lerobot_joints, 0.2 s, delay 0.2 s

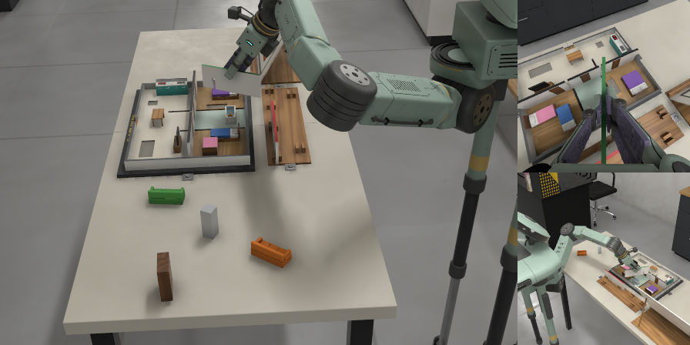R joints -42 109 70 121 92 77 -59, 689 -219 140, 51 -27 -82, -46 -89 1, 5. Torso joints 557. Camera 661 1231 838, -1 -83 -56, -100 4 -3
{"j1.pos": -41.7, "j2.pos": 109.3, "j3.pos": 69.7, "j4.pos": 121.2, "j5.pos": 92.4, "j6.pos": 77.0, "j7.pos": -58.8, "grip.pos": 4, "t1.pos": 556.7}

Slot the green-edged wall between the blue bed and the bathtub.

{"j1.pos": -38.3, "j2.pos": 107.8, "j3.pos": 72.7, "j4.pos": 116.6, "j5.pos": 100.8, "j6.pos": 90.4, "j7.pos": -79.1, "grip.pos": 0, "t1.pos": 557.3}
